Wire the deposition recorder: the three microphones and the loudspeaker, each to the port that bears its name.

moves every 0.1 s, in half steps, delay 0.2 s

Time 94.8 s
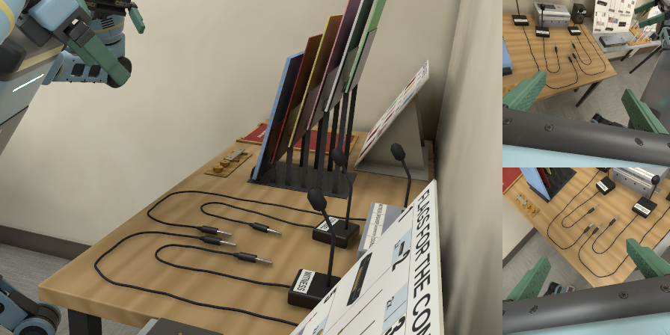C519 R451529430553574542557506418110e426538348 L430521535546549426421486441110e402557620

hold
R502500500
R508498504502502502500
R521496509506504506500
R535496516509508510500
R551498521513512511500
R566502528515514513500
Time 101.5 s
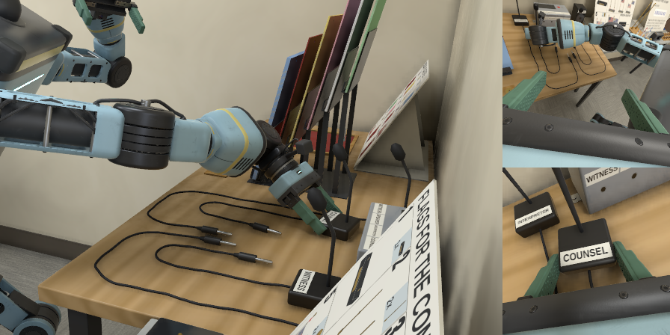C519 R547606474567561458447500415075e460555441 L430521535546549426421486441110e402557620

hold
R500500500
hold
R496498502
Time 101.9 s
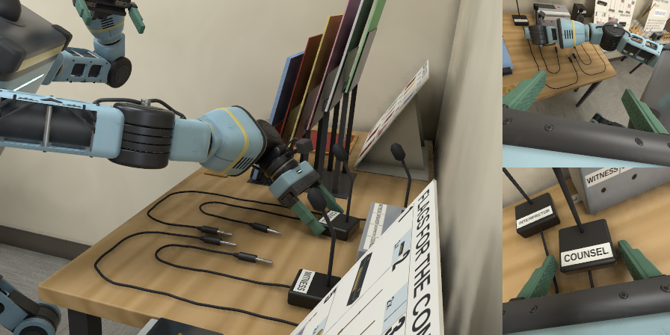C519 R547606474567561458447500415089e460555441 L430521535546549426421486441110e402557620

R484488509
R469474514
R449462513502500504500
R432460506504500506500
R422468494505500510500
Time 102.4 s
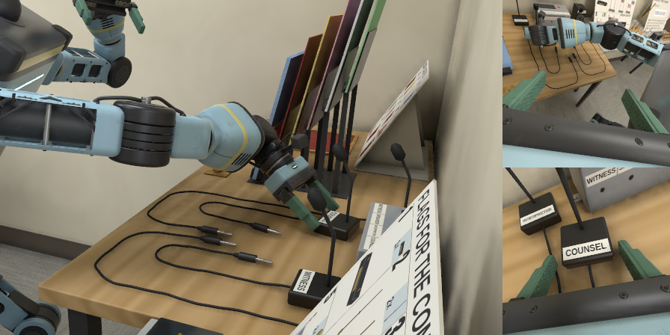C519 R542602476567562459447500415089e462552437 L430521535546549426421486441110e402557620

R413480487507500514500
R409490485509500516500
R407498487509500516500e505482454
R411504487507502514500e502474462
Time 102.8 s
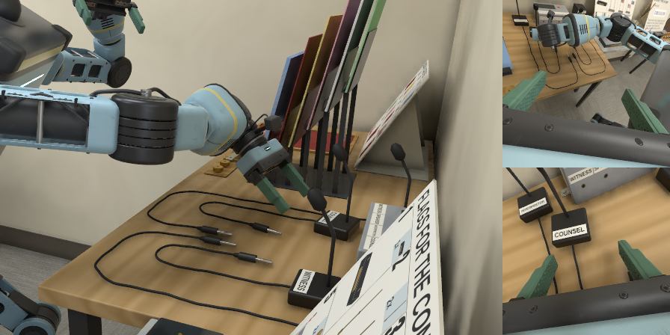C519 R524595476563568463448501414089e464549424 L430521535546549426421486441110e402557620

R421506489505502512500e500474472
R440510493e501476488
R460512496500502506500
R480506499
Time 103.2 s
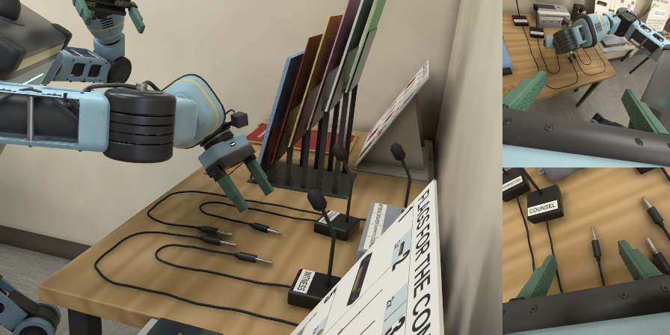C519 R508595474557575466448501414089e464544418 L430521535546549426421486441110e402557620

R494502498500500502500
hold
hold
R508508496500500500460
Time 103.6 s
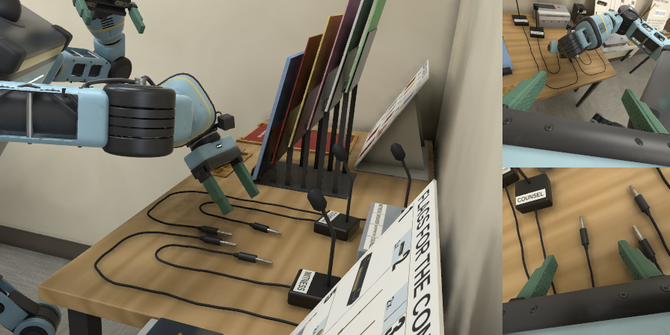C519 R502597473555576466448500415089e464543417 L430521535546549426421486441110e402557620

R516516493500500500460
R520520491500500500460
R520518491500500500465
R517518489
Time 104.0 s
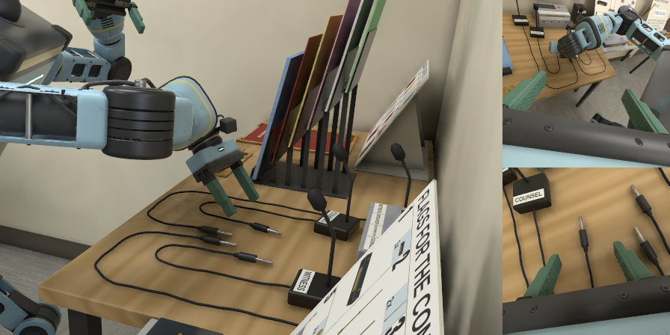C519 R505599472555576466448500415062e464544416 L430521535546549426421486441110e402557620

R518518491
R518518491
R520518491
R518518491
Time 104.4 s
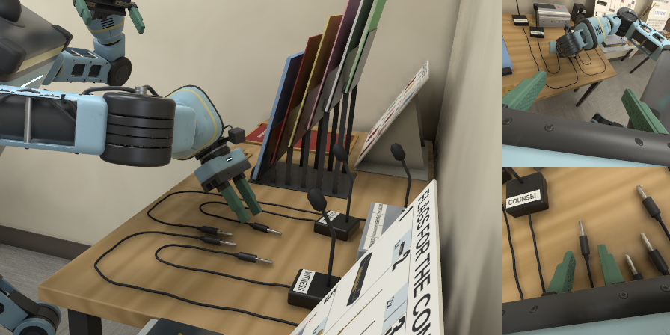C519 R508603470555576466448500415034e464546415 L430521535546549426421486441110e402557620

R516518491
hold
hold
R502502500
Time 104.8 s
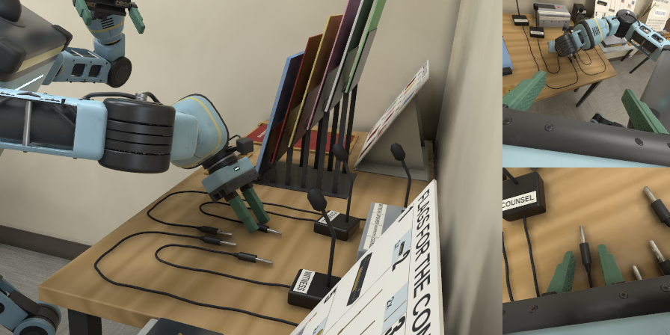C519 R512607468555576466448500415034e464548415 L430521535546549426421486441110e402557620

hold
R502502500502500500466
hold
R502502500
hold
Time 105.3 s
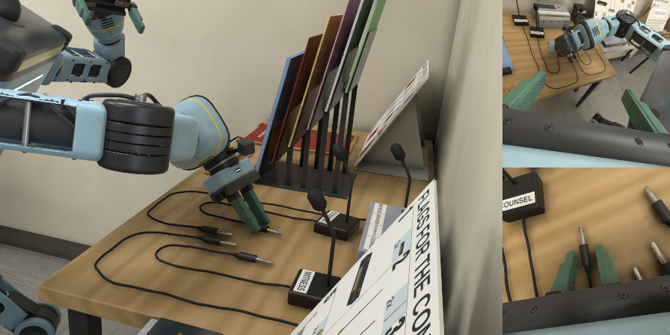C519 R512607468555576466447500415013e464548414 L430521535546549426421486441110e402557620

R502498500
R506480496
R511458485498498500500
R516450457490496505500
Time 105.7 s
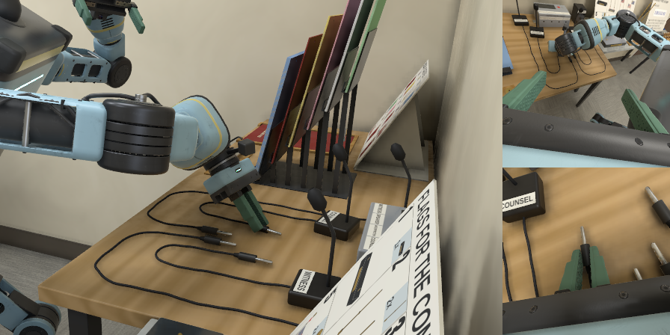C519 R512606468555576466448500415012e464548414 L430521535546549426421486441110e402557620

R520456429484492507500
R523474409478488509500e490464438
R520490399473486512500
R518496399471484512500
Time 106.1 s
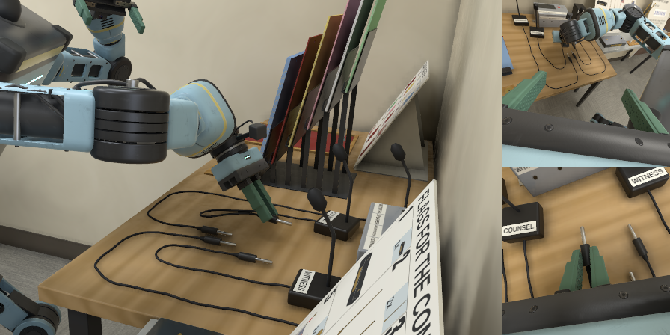C519 R516596454554575462453489412012e463540404 L430521535546549426421486441110e402557620

R519500405471484514500
R535504412475486511500
R548512425478488509500
R549518449486492505500
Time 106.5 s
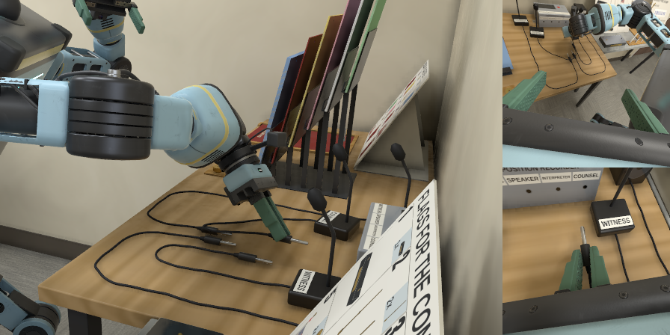C519 R520596435552572454465469412012e461537395 L430521535546549426421486441110e402557620

R541516474494496502500
R523508491
R508502500
hold
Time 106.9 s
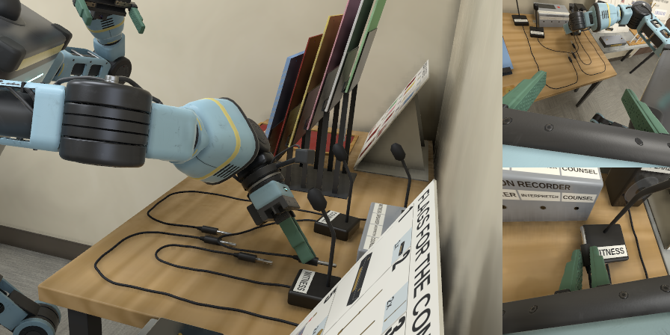C519 R530599425551570450471460413012e460539393 L430521535546549426421486441110e402557620

hold
R506498500498500500500
R512496499498502500500
R514494499
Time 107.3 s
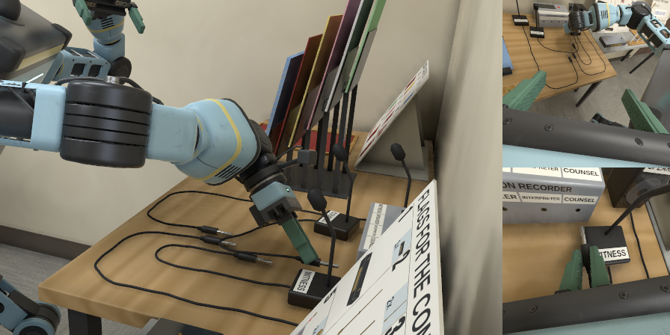C519 R530599425552570450471460413012e460539393 L430521535546549426421486441110e402557620

R514494499
R514496497
R514498497498500500500
R518500495
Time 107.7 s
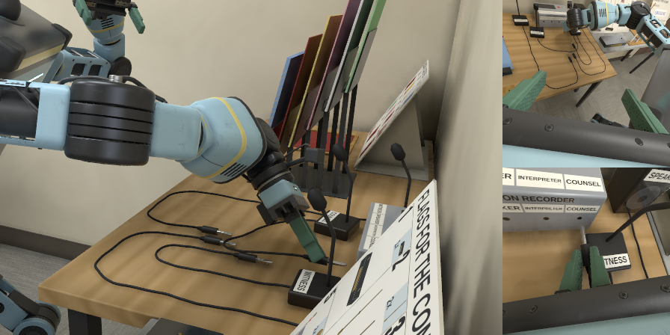C519 R534598425551570449470459414012e461539395 L430521535546549426421486441110e402557620

R522500493
R524500493
R526500493
R529498490
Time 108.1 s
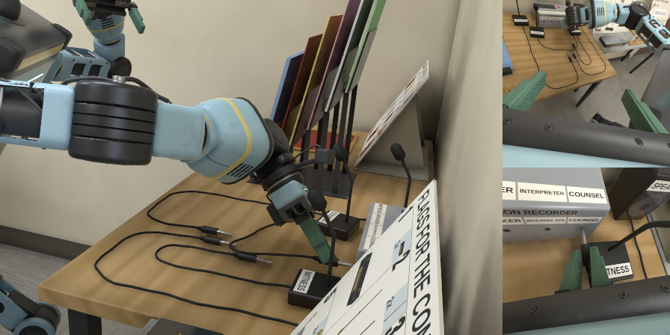C519 R538598424551569449470459414012e461540397 L430521535546549426421486441110e402557620

R529498488
R529498488500500498500
R533498486
R535498486
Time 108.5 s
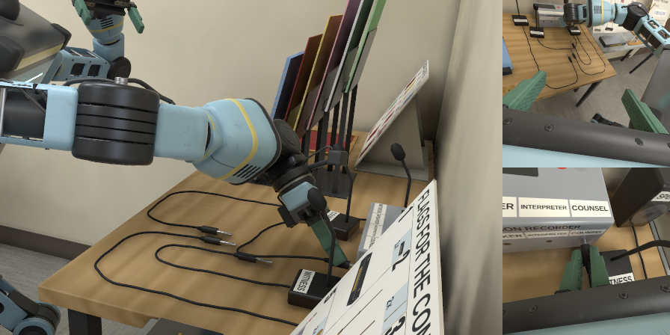C519 R541598422549570449470458414012e462540398 L429521535546549426421486441110e402557620

R527498490
R506498498
R498498500
R496498500
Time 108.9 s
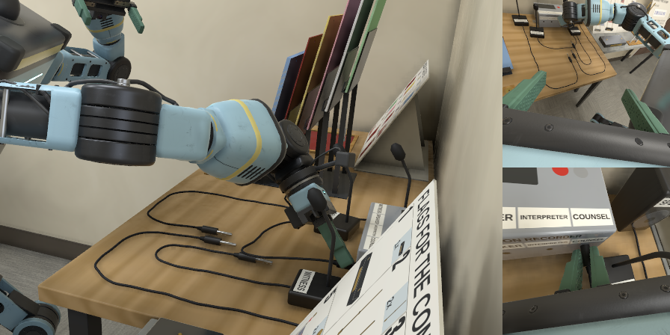C519 R544598422549570449470459414012e462541400 L429521535546549426421486441110e402557620

hold
hold
R498496502500500500522
hold
hold
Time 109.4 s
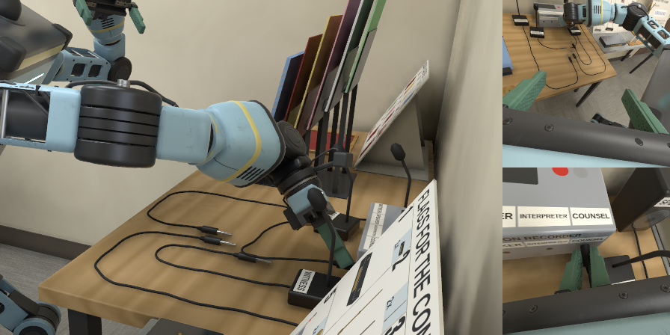C519 R543599421551570449470459414012e462541399 L430521535546549426421486441110e402557620

R498500500
R498500500
R487486511e500482500
R471472522
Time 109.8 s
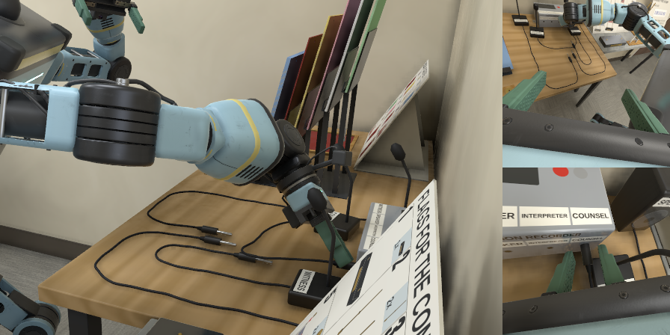C519 R543598422551570449470459414034e462540399 L430521535546549426421486441110e402557620

R452462535504500498500
R434462542508500498500
R420468543514502497500
R412480543518502497500
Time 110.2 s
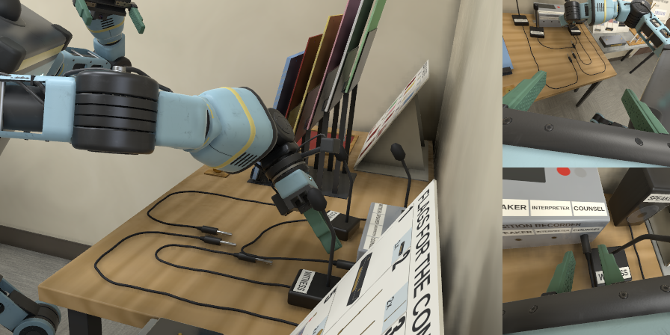C519 R535592428552570450469461413034e461534396 L430521535546549426421486441110e402557620

R408490543520500497500
R408498543520500495500
R408504545520502495500e495500486
R409508547522502497500e497506490
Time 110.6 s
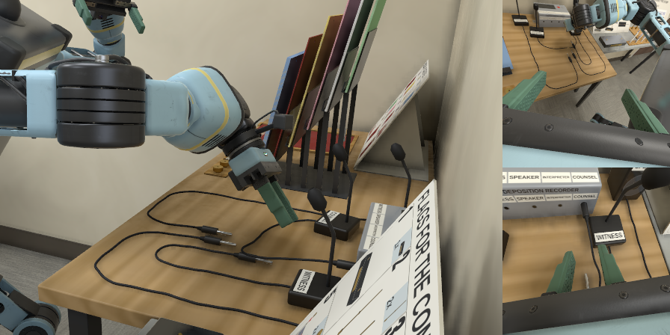C519 R519588436554573458469472409034e459533391 L430521535546549426421486441110e402557620

R409514547522500497500e500510496
R410522545522500495500
R418532543520502497500
R426544536514502499500
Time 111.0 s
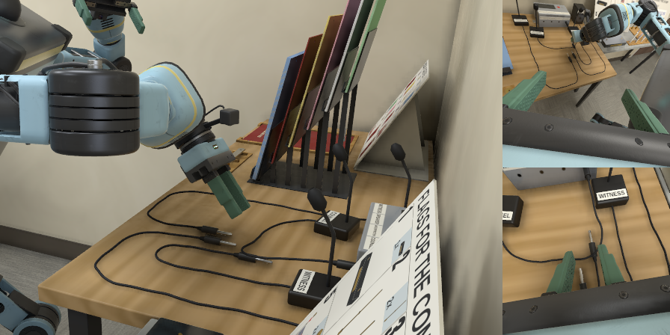C519 R497590448558576471467489406034e459535389 L430521535546549426421486441110e402557620

R445540527508500500500
R463532518506500500500
R483518511
R494506502500500500500
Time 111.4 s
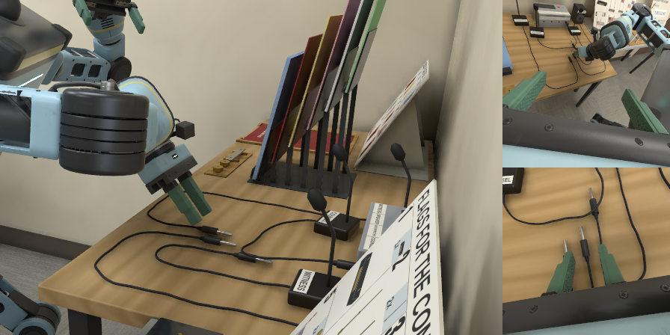C519 R483598455559577478467499406034e460542393 L430521535546549426421486441110e402557620

R500500500
hold
R504500498500500500492
R522498493500498500500e497486486
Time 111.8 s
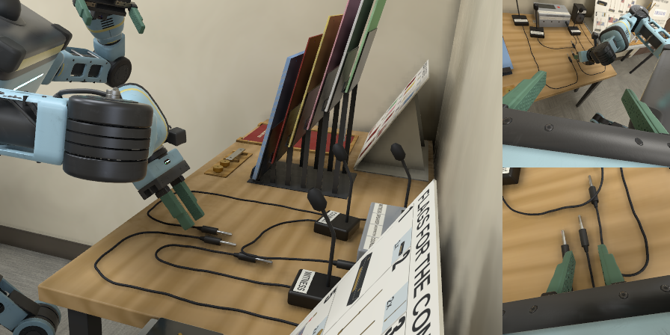C519 R481599456559578479467500406034e460543393 L430521535546549426421486441110e402557620

R539498490500496500500
R539512490
R530526492
R518536495
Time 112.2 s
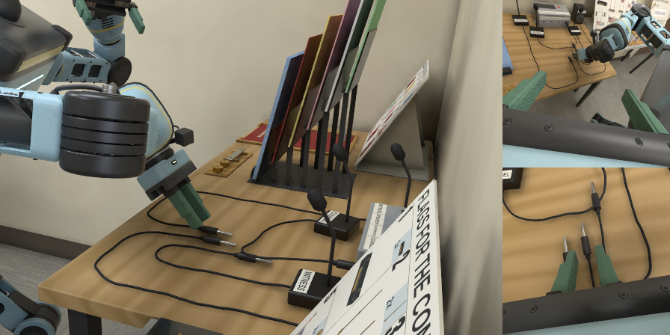C519 R487599454560578480468500405026e460541390 L430521535546549426421486441110e402557620

R508536498
R502522500
R500506500
hold
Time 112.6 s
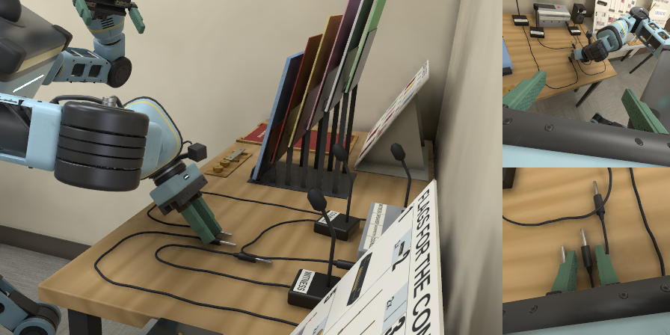C519 R490606453560578480468499405026e459545390 L430521535546549426421486441110e402557620

hold
R500500500500500500474
hold
hold
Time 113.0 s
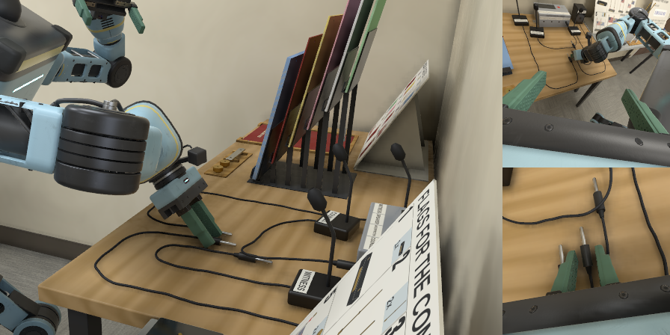C519 R490607453560578480468500405025e459545390 L430521535546549426421486441110e402557620

hold
R500496500
R506480498
R516462495
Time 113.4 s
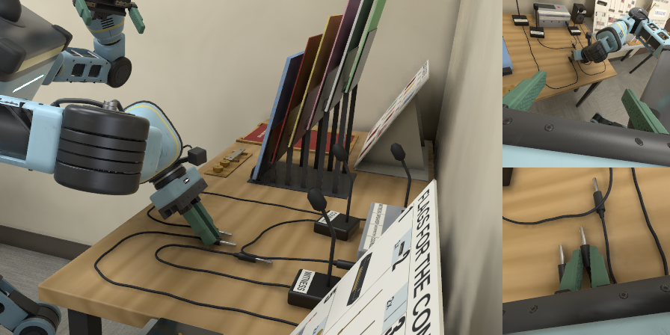C519 R490606453560578480468500405012e459545390 L430521535546549426421486441110e402557620

R532448494
R552442495e498460494
R572452496e498466496
R584468497e500482504
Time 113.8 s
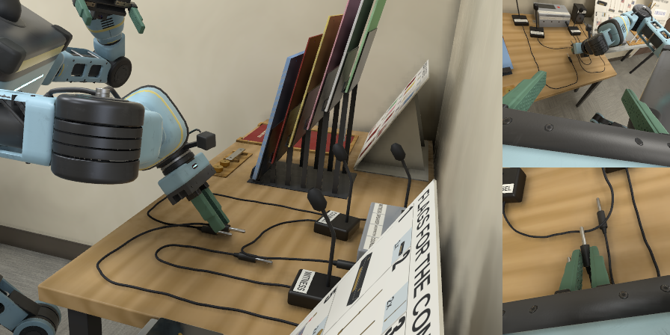C519 R497596452560578480468500405012e459539388 L430521535546549426421486441110e402557620

R590482497e503490510
R592490497
R594496497500502498500
R594506495
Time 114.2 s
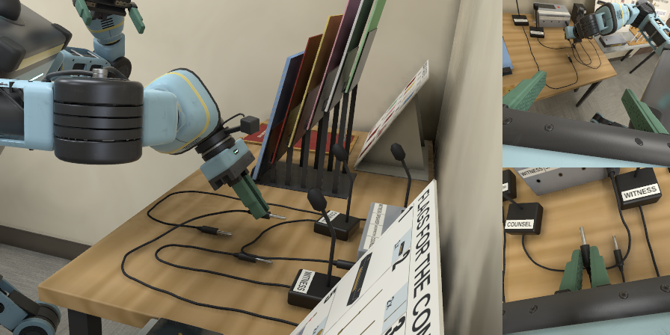C519 R514591451559578480468500405012e459536390 L430521535546549426421486441110e402557620

R586518495
R574530494
R554534495
R534530496
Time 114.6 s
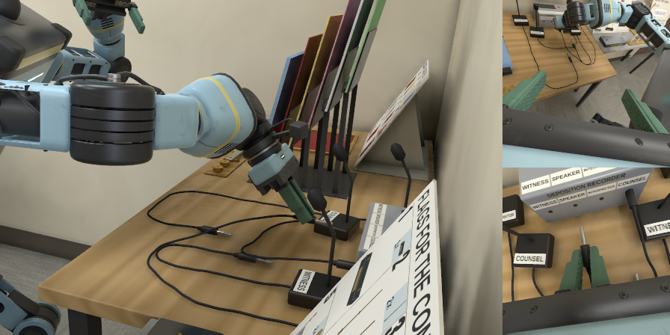C519 R533593449559578479467500406012e461539396 L430521535546549426421486441110e402557620

R516520499
hold
hold
hold
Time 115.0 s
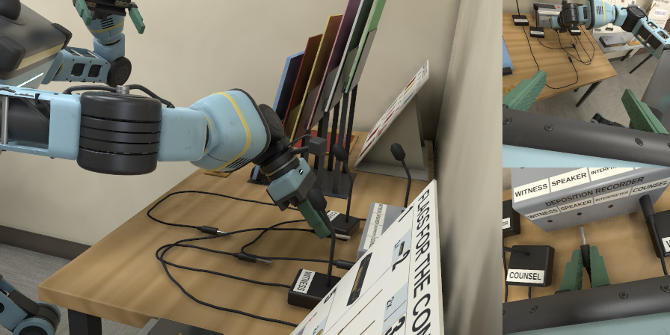C519 R540598449560578479467500406012e462543400 L430521535546549426421486441110e402557620

R506500496
R514498493
R518498495502500502500
R516498495
R516500493500500500500
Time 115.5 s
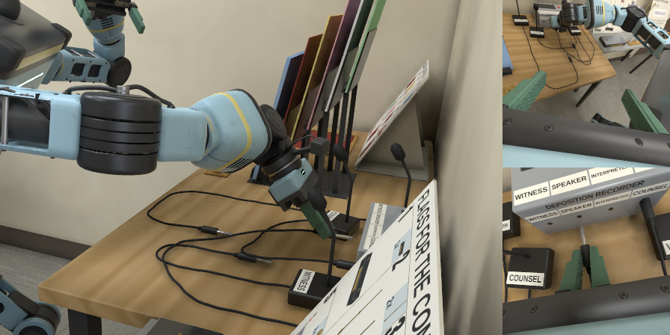C519 R541598448559578479467500406012e462543400 L430521535546549426421486441110e402557620

R520500493
R526500493
R527500490
R527500490
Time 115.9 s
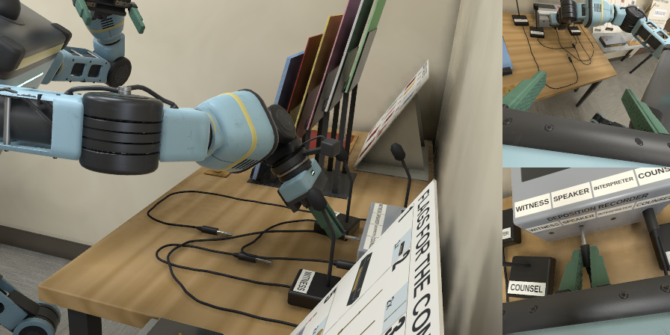C519 R545598446559578480467500406012e463543402 L430521535546549426421486441110e402557620

R531500490
R533500488
R535498488
R535498488
